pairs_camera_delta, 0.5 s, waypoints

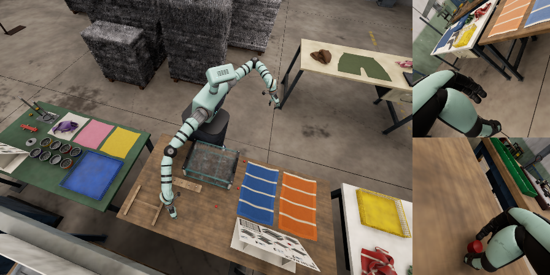R -222 549 1196, -3 53 85, 30 81 -50, 15, tips 13 20 105, 13 59 105, 5 36 62. L 575 -270 1452, -3 53 85, -69 -63 37, 40, tips 13 -13 105, 18 -66 105, 4 -65 105. Base. Camera 2125, 2 -53 -85

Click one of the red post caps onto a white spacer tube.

R: position x=+0 y=-1 z=+0 grip=-9 thumb thumb_x=+0 thumb_y=+6 thumb_z=+0 index index_x=+0 index_y=-5 index_z=+0 middle middle_x=+0 middle_y=+0 middle_z=-1 | L: position x=+0 y=+0 z=+0 grip=+1 thumb thumb_x=+0 thumb_y=+1 thumb_z=+0 index index_x=+0 index_y=+0 index_z=+0 middle middle_x=+0 middle_y=+0 middle_z=+0 | base forward=+0 left=+0 turn_left=+0.0
